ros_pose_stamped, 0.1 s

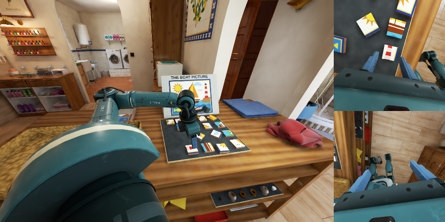R 357 -215 398, 0 0 -100, 0 -100 0, 110. L 377 327 73, 20 -9 -98, -41 -91 0, 58. Base. Head 57 30. Camera 79 76 442, 47 73 -50, 84 -55 0
right_pose: {position: {x: 0.3574, y: -0.2146, z: 0.3981}, orientation: {x: 1.000, y: 0.000, z: 0.000, w: 0.000}}
right_gripper: {position: 0.1100}
left_pose: {position: {x: 0.3768, y: 0.3266, z: 0.0733}, orientation: {x: 0.972, y: -0.210, z: 0.106, w: 0.021}}
left_gripper: {position: 0.0582}
base: {forward: 0.0000, left: 0.0000, turn_left: 0.000}
head: {pan: 0.994, tilt: 0.523}

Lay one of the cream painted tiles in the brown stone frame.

right_pose: {position: {x: 0.3571, y: -0.2144, z: 0.3982}, orientation: {x: 1.000, y: 0.000, z: 0.000, w: 0.000}}
left_pose: {position: {x: 0.3810, y: 0.3211, z: 0.0540}, orientation: {x: 0.971, y: -0.209, z: 0.111, w: 0.023}}
base: {forward: 0.0001, left: 0.0000, turn_left: 0.000}
